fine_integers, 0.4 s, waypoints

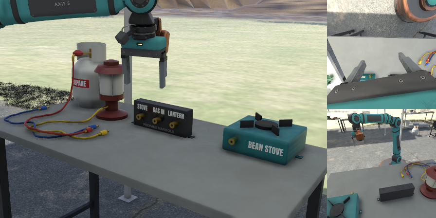R 252 -606 309, 11 0 -99, 2 100 0, 93. Base. Camera -694 -1003 521, 91 33 -27, 35 -94 3
25246,-60597,30909,254,30305,35,9300,0,0,0

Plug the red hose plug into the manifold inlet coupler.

31691,-52120,26808,567,28705,-18,8300,-5,1,-2
